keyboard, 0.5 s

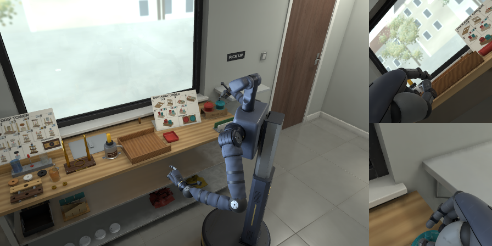R 340 1066 2245, -55 81 20, 33 0 94, 8, tips 15 30 124, 15 63 125, 6 43 73, -10 41 65, -21 39 60. L -73 1178 1289, -44 66 61, 33 75 -58, 0, tips 33 -78 94, 28 -110 121, 6 -40 64, -10 -37 59, -22 -38 54. Base. Camera 2041, 0 51 86, 100 -1 0

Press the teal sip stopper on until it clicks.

R> a3 f13 s7 x1 ring 0 -1 2
